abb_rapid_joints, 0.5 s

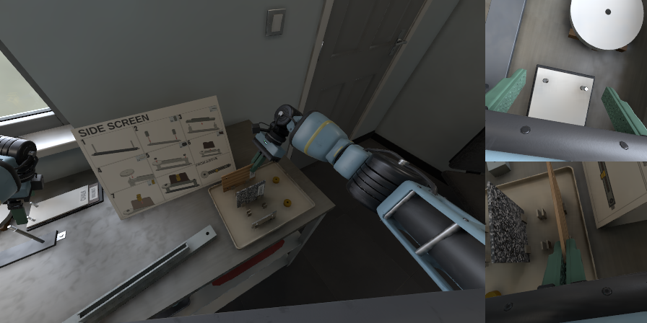R joints 93 12 -65 41 -81 87 -91, 605 -74 73, -25 55 -80, 91 41 -1, 3. L joints 81 51 -51 52 -138 97 109, 513 640 60, -21 40 -89, 90 45 -2, 102. Torso joints 429. Base. Head -4 47. Camera 182 -6 558, 68 -5 -73, -7 -100 0
T_ROB_R: MoveAbsJ [92.8,11.8,-65.3,40.6,-81.3,87.0,-91.4], vmax, fine, tool0;
T_ROB_R: g_MoveTo 3.3;
T_ROB_L: MoveAbsJ [81.0,51.4,-50.8,51.8,-138.0,96.9,109.5], vmax, fine, tool0;
T_ROB_L: g_MoveTo 101.5;
Set_torso [428.8];
Set_base [0.0,0.0,0.0];
Set_head [-4.3,46.6];

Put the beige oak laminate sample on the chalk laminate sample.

T_ROB_R: MoveAbsJ [94.2,13.7,-64.4,45.3,-79.9,88.4,-85.3], vmax, fine, tool0;
T_ROB_R: g_MoveTo 0.0;
T_ROB_L: MoveAbsJ [74.8,61.8,-47.2,75.9,-132.2,92.6,106.8], vmax, fine, tool0;
T_ROB_L: g_MoveTo 104.5;
Set_base [-0.2,0.0,0.0];
